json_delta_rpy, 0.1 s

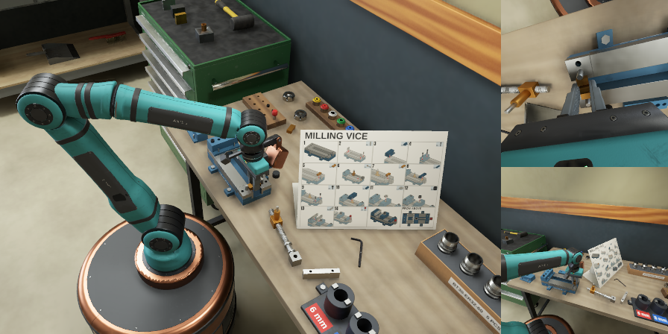R 333 -161 876, 3 -4 -100, 0 100 -4, 19. Camera -142 -941 1842, 36 62 -70, 87 -50 1

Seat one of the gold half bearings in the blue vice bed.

{"arm": {"position": {"x": 0.3, "y": -0.2, "z": -5.0}, "rotation": {"roll": 0.5, "pitch": 0.4, "yaw": 0.0}, "grip": 0.00}}
